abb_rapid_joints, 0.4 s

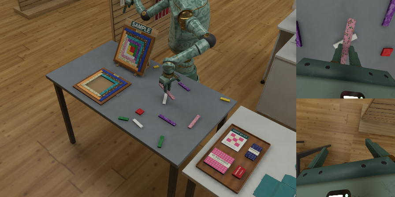R joints 60 -5 56 100 96 130 91, 492 -517 154, 33 -19 -93, -43 -90 3, 110. L joints 82 111 -96 98 116 -82 -46, 240 634 102, 0 0 -100, 83 56 0, 20. Torso joints 333. Base. Camera 470 2049 1313, -5 -74 -67, -100 7 0
T_ROB_R: MoveAbsJ [60.2,-5.1,55.5,99.8,95.6,129.7,91.2], vmax, fine, tool0;
T_ROB_R: g_MoveTo 110.0;
T_ROB_L: MoveAbsJ [82.2,110.6,-96.2,98.0,116.2,-82.1,-45.5], vmax, fine, tool0;
T_ROB_L: g_MoveTo 20.3;
Set_torso [332.5];
Set_base [0.0,0.0,0.0];

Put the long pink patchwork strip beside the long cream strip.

T_ROB_R: MoveAbsJ [60.2,-5.2,55.5,99.8,95.6,129.6,91.2], vmax, fine, tool0;
T_ROB_L: MoveAbsJ [82.2,110.5,-96.2,97.8,116.3,-82.2,-45.6], vmax, fine, tool0;
T_ROB_L: g_MoveTo 11.3;
Set_base [-14.0,37.4,-5.3];
